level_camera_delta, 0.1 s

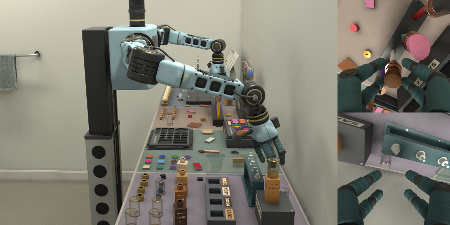R 300 466 1121, 33 94 7, -22 0 98, 38, tips 19 -27 131, 19 27 131, -19 27 131, -19 -27 131. L 245 450 2038, 0 100 0, 90 0 44, 24, tips 18 20 131, 19 -20 131, -19 -20 131, -19 20 131. Base. Camera 1424, 0 27 96, 100 2 0

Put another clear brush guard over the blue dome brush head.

R510503498500496500501t500500500i500500500m500499500r500500500 L500482500500500500502t500502500i500498500m500498500r500502500 B500500500
